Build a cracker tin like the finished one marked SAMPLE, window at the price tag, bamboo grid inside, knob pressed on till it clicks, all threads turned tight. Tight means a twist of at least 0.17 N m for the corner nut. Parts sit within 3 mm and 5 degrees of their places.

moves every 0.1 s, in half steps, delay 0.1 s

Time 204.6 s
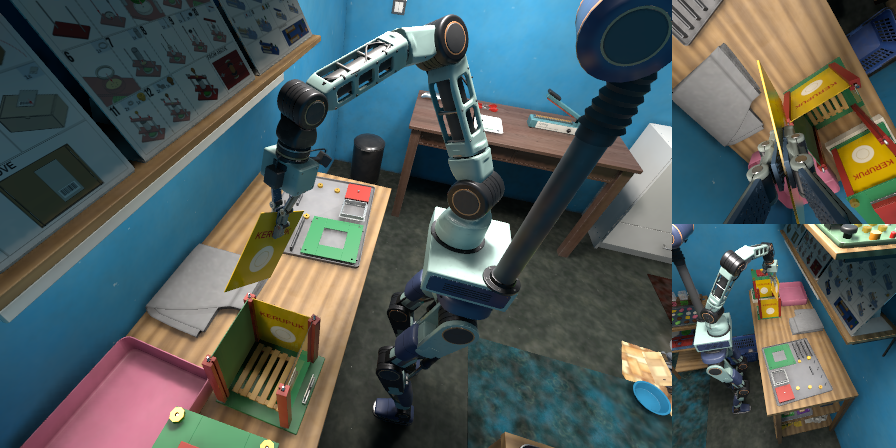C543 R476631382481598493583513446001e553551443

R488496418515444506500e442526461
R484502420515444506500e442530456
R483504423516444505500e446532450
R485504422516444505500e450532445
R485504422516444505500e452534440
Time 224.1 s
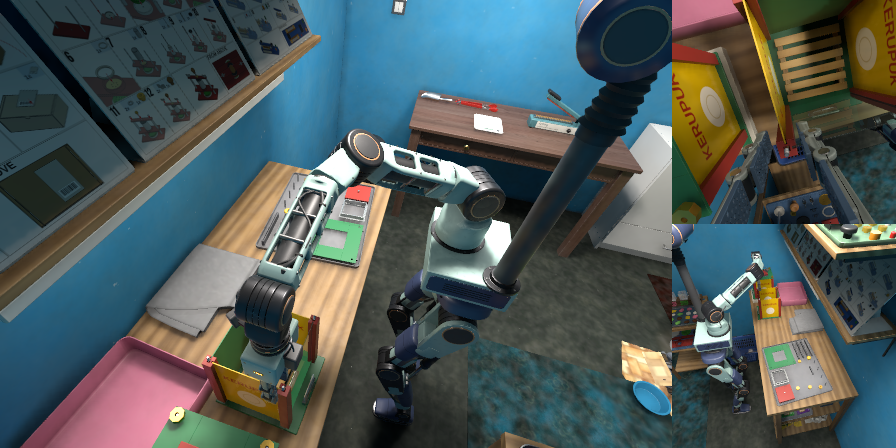C543 R482671321499600502532499595034e517591400

R509452563502514499500e505462563
R518476609503522501500
R519490633504530500500
R521494636504534498500
R519504633505536497500e533458603
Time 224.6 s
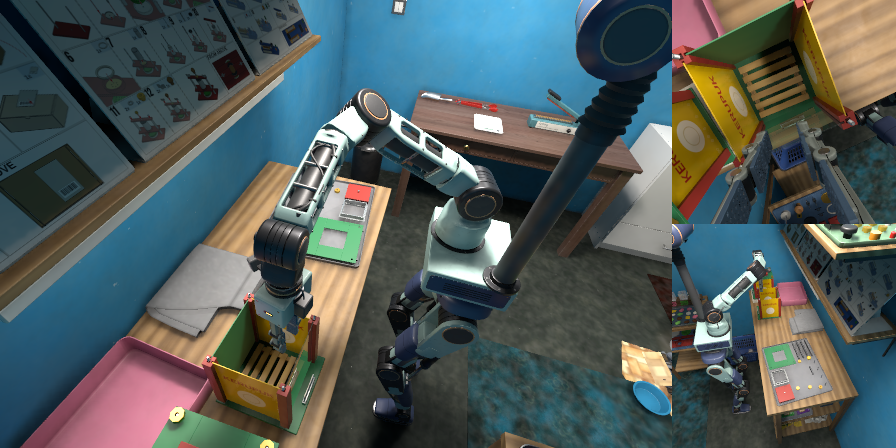C543 R486664348499600504552497585035e522577425

R517514632506542499538e536466592
R516524630508548498500e540468578
R515532633509554500500e542470570
R511540630510554501500
R509544627508552502500
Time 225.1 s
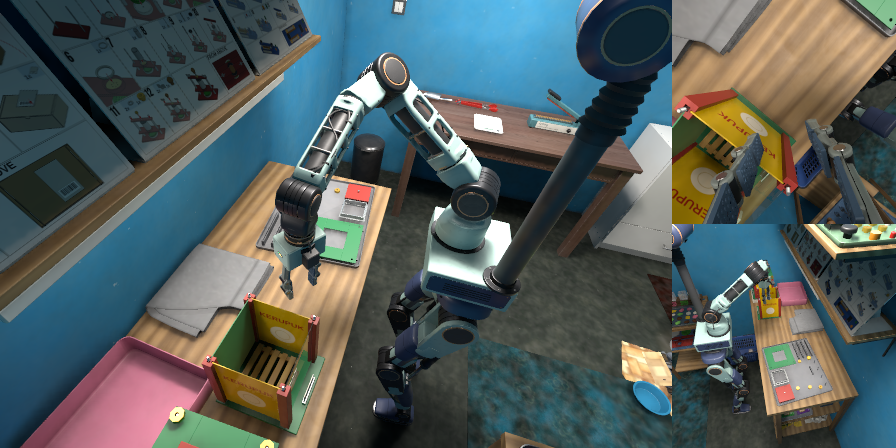C543 R491671384501599510585494553070e533568446

R509548627508548502500
R509552627508542502500e531494549
R507556626506534503500e528502551
R506556624505528502500e524506548
R505556622505524502500e522510545
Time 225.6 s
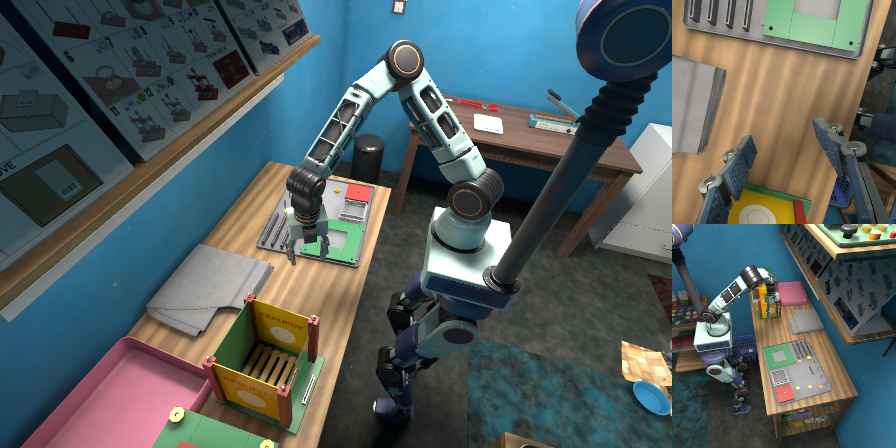C543 R494686419503599515598494518073e542567460

R504558621504522503500e520514546
R505560622505522504500e518518547
R506558624505524504500e515522544
R505558622505524504500e514526543
R504558621505522504500e513530541
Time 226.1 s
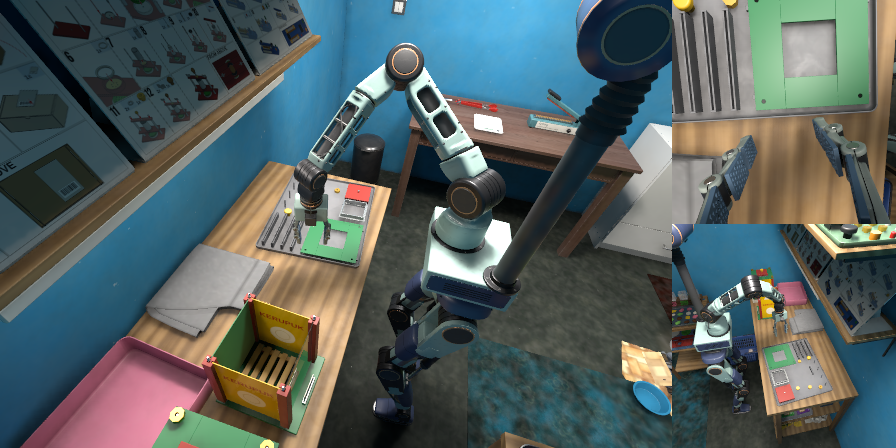C543 R495702453504598518600497495073e547572473

R505556615505520504500e510534540
R505550606506520503500e508532536
R504536580504514503500
R502522549504508503500
R498510522503504501500
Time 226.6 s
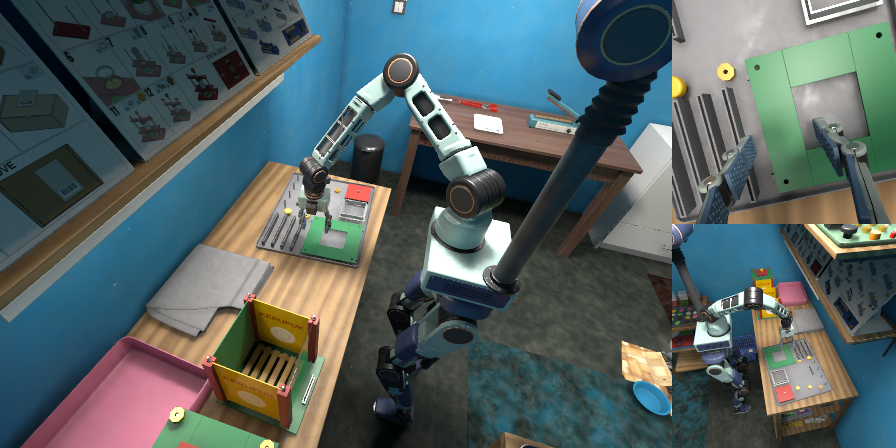C543 R497714478504598520598500480073e550580482

hold
R500500500
hold
R500502500
R499514498
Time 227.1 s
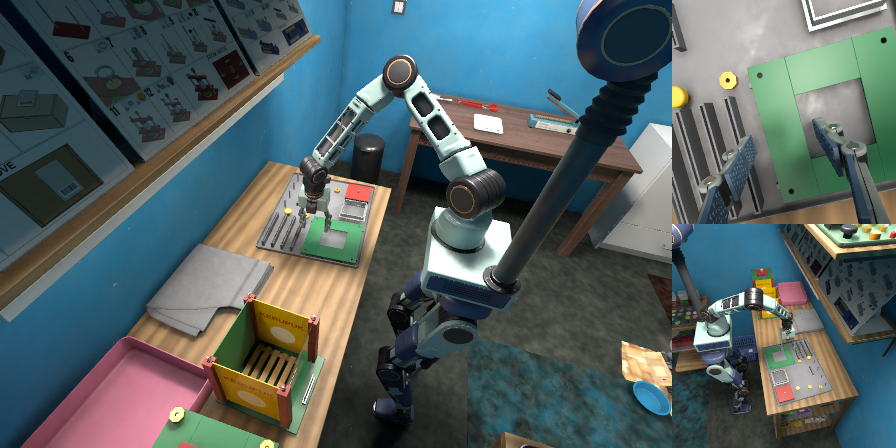C543 R497714478505598520598500480072e549581482

R497528499
R497536499
R498534501501500502500
R500526500
R502516499
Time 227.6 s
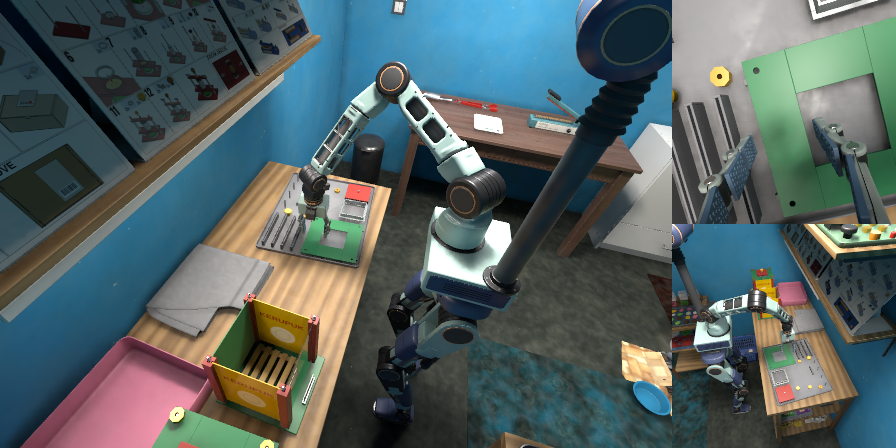C543 R496722478504598521598500480072e545586483

R500508500
hold
hold
R500500500500500500468
hold
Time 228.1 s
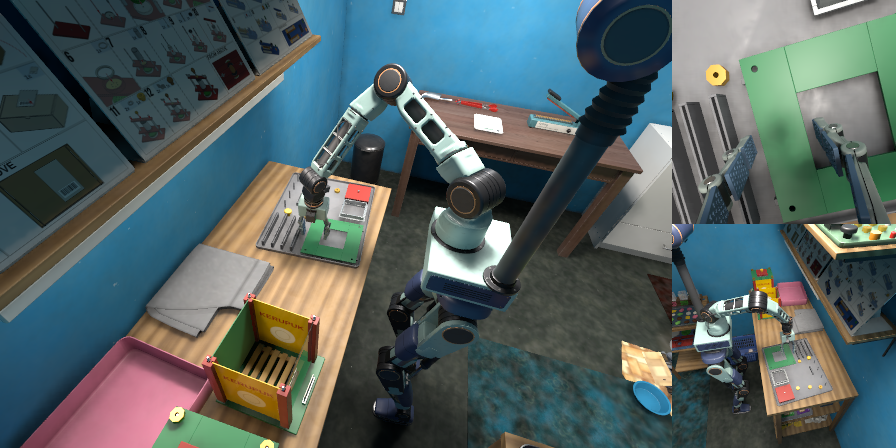C543 R496723478504598521598500480071e545586483

hold
hold
hold
hold
hold
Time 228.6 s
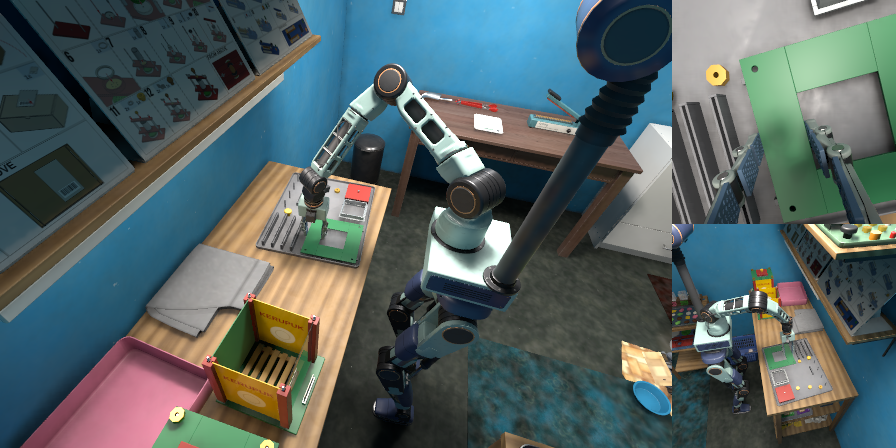C543 R496723478504598521598500480053e545586483

hold
R499474494e514486501
R498446483e521466493
R493420454499500498500
R485406422
R481404406
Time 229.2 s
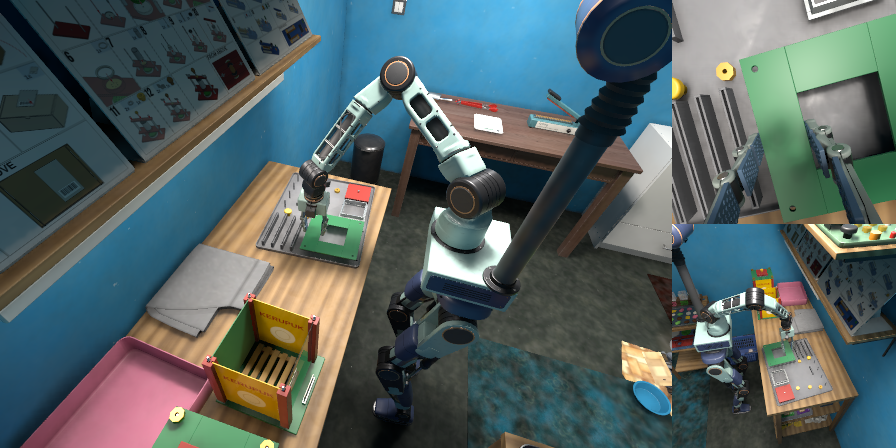C543 R495711471503598520598501480053e548576477

R480406400499502498500e498452451
R479414398e493464454
R479420393499502498500e487470450
R479432389e479478445
R478440383500502500500e472486444
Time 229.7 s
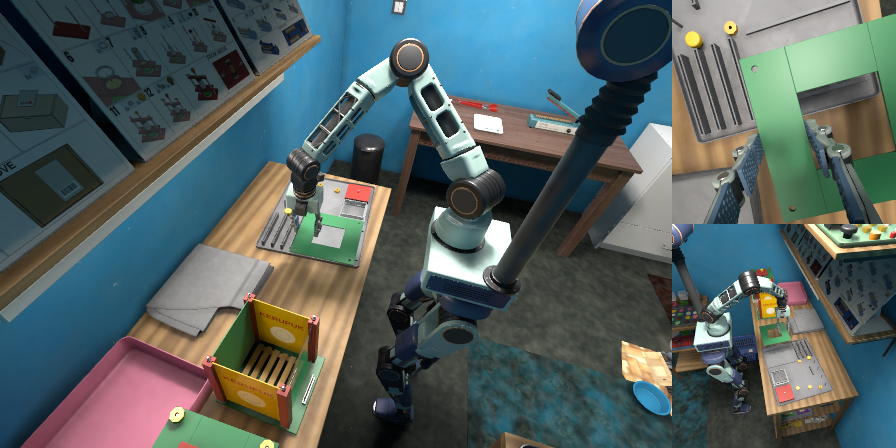C543 R489687443504598521598501478053e546565463

R477446378500504500500
R476450376499504498500
R476452376499504498500
R477454378e459512436
R478452375500504500500e460516435
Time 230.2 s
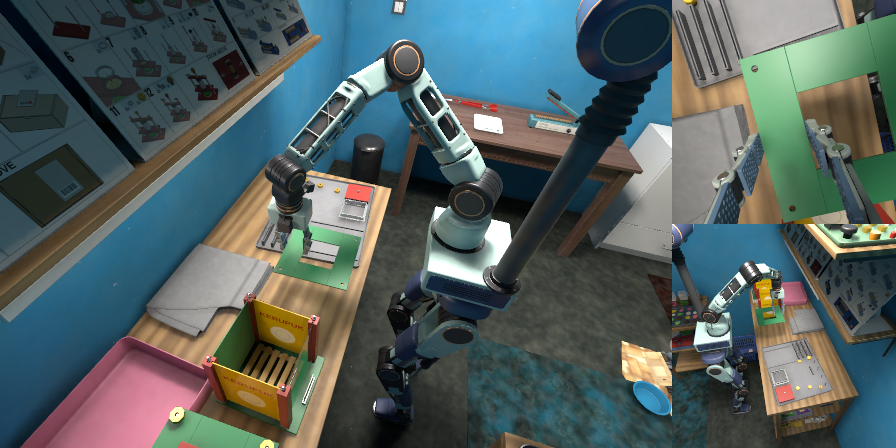C543 R482673410504598521597501474053e536565446

R476454376500504500500e460518426
R475460377500504500500e460524422
R474466376e459532415
R467484377500502500500e458544409
R464502379500502500500
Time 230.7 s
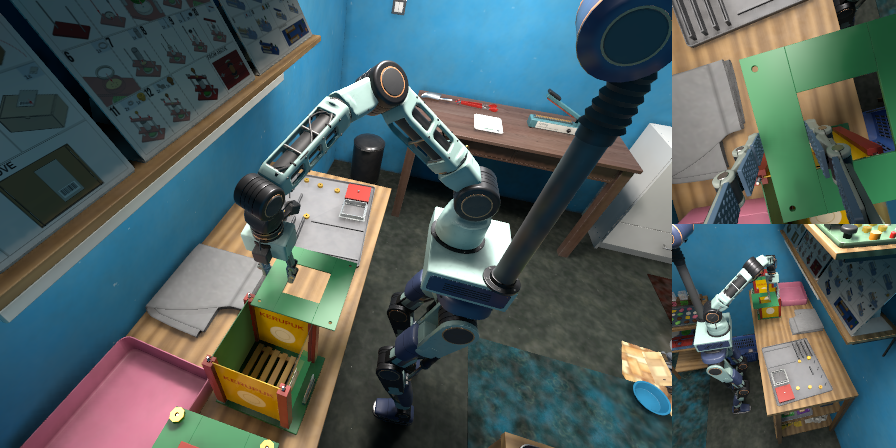C543 R475662375505597522596502471053e524573422

R461518385498502501500
R461526394498502501500
R470522423498502501500
R482514453
R490504482498500501500
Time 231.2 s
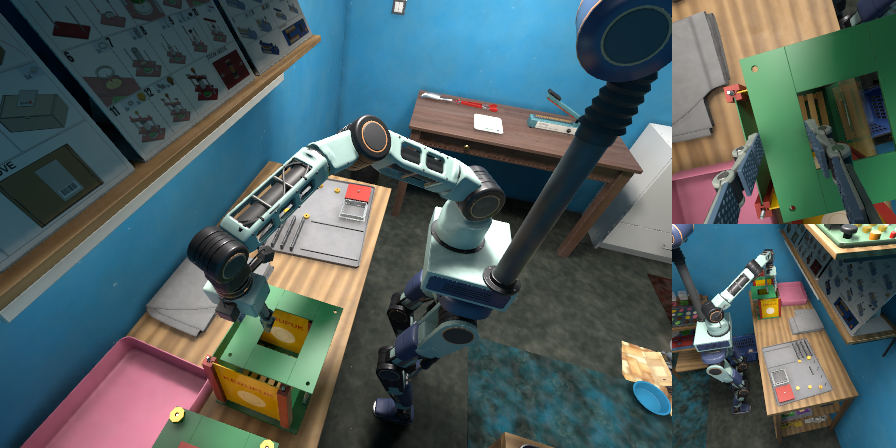C543 R466667348505597522595502469053e518589399

hold
R498498501
hold
R498498501
R489498506
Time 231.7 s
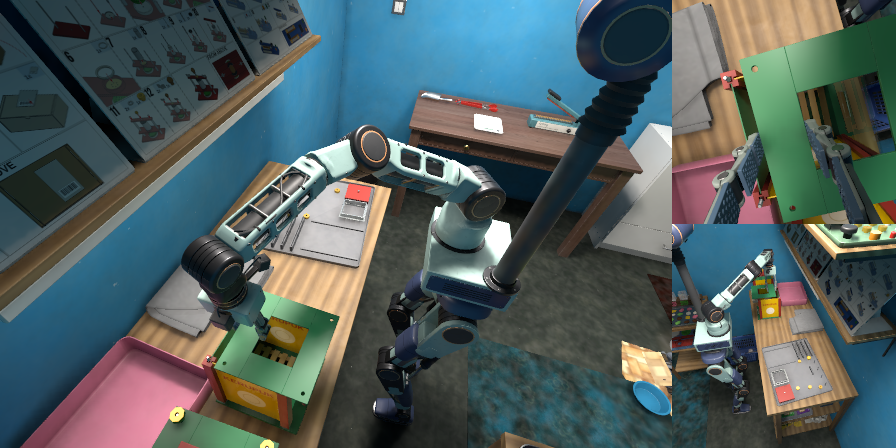C543 R465667347504598522595503469053e518589398

R479498511498500496500
R464500517496502497500
R455500522
R464502517498500501500
R480506509
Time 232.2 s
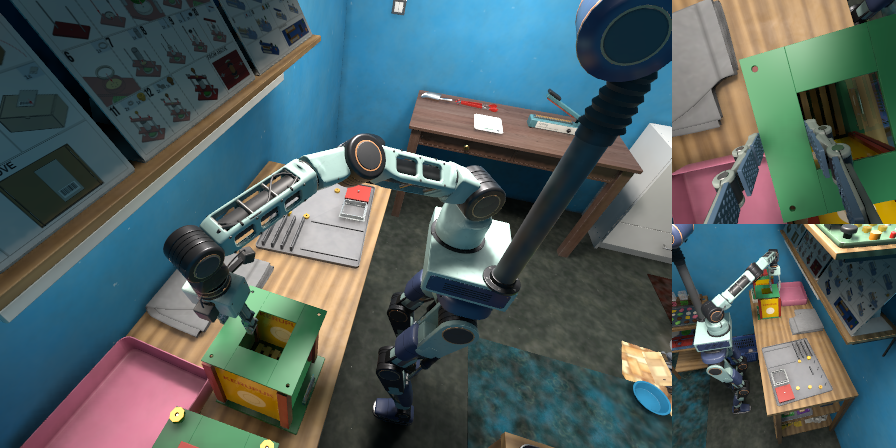C543 R456668351505598520595501468053e516594397

hold
R498500501
R500498500
hold
hold
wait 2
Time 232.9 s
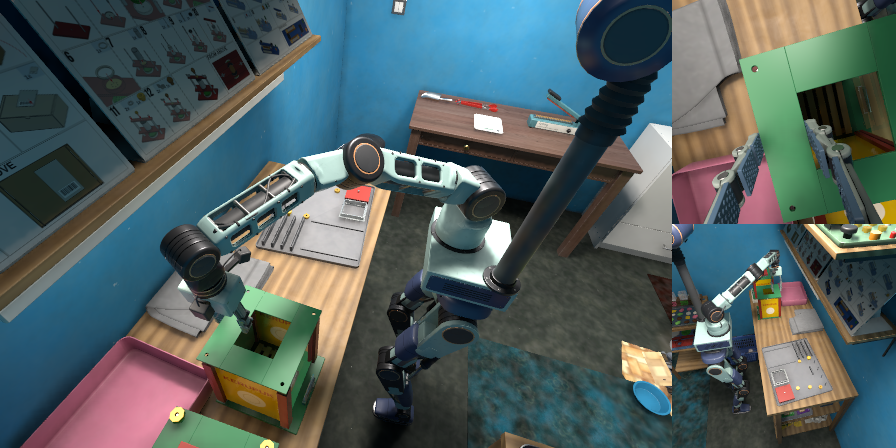C543 R455669351504598520595502468053e516595397

R503496501
hold
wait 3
R500502500
R500506500
R500508500
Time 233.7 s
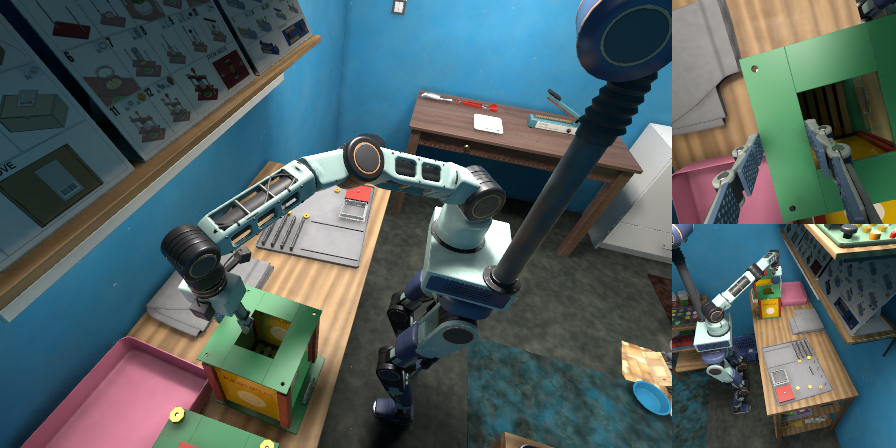C543 R455669351505598520595502468053e516595397

R502508499
R500498500
hold
hold
hold
hold
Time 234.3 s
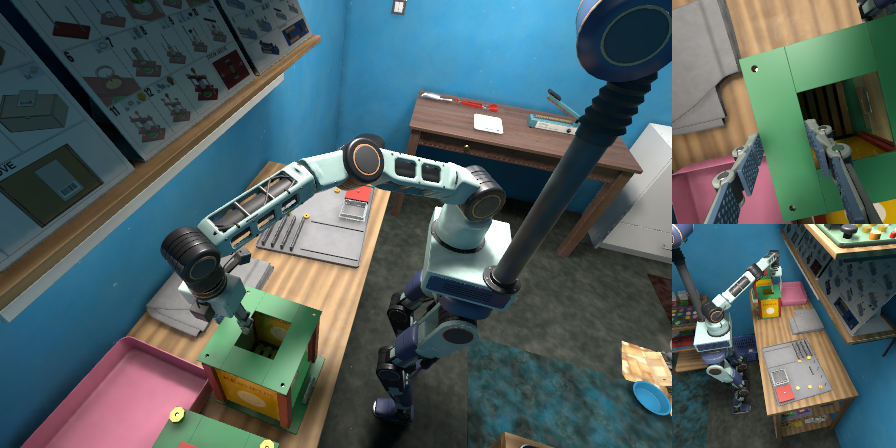C543 R455669351505598520595502468053e516595396

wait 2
R500498500
R497500499
R498500496
hold
R505500497
R506500499
R505500502499500498500
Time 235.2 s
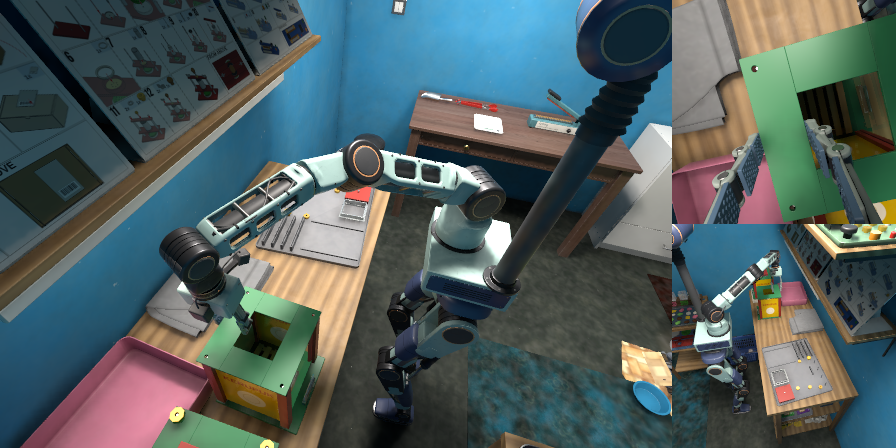C543 R455670351505598520595502468053e516595396

R503498505
R501498506
R501498506
R498498505
R496500505
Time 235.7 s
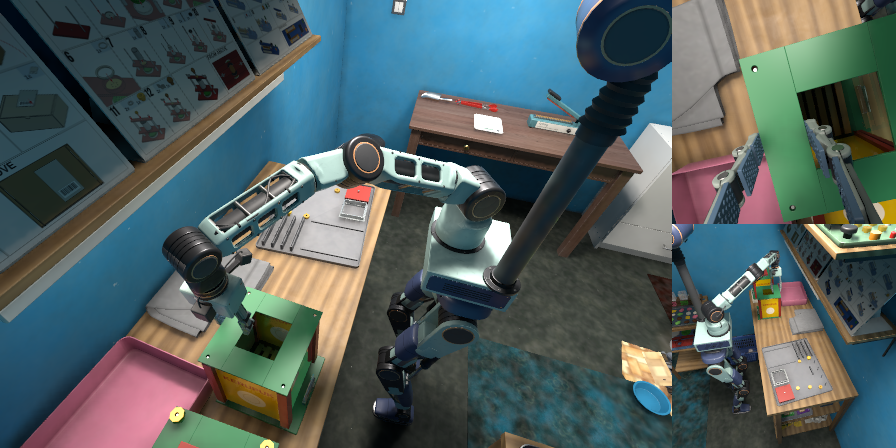C543 R455670351505598519595502468053e516595397

R495500503
hold
R498502501
hold
R501502502
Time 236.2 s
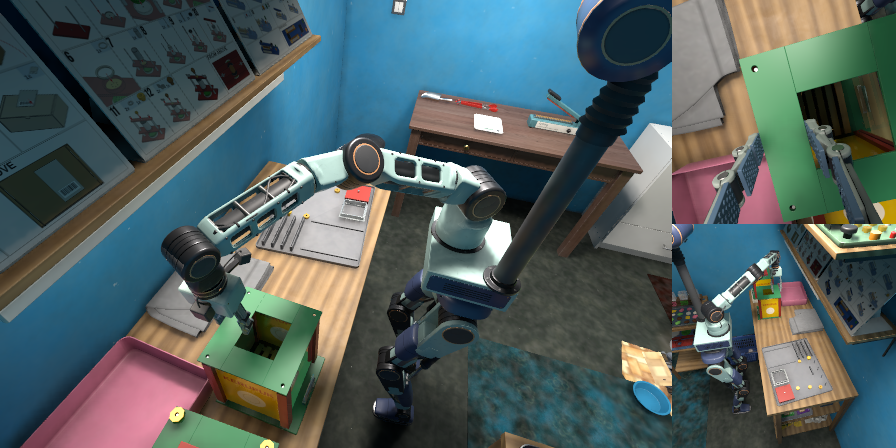C543 R455670351505598519595501468053e516595397

hold
hold
hold
R498502501
R498506501
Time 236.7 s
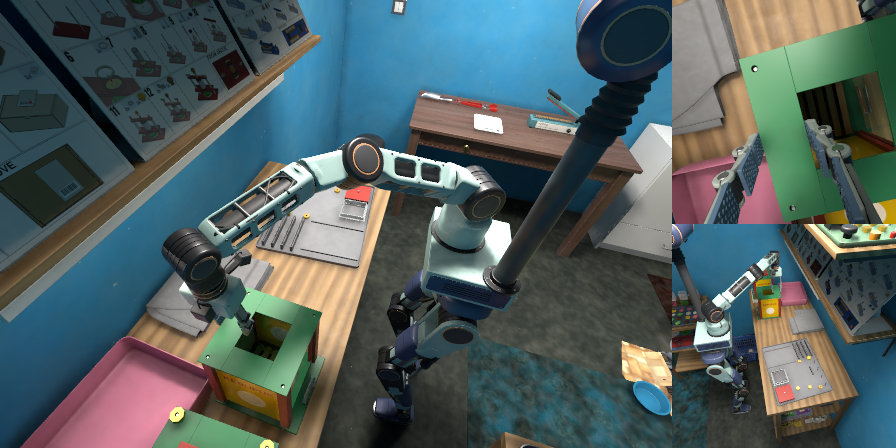C543 R455671351505598519595502468053e516595397

R499510503
R499508503
R499508503
R499508503
R500498500499500498500
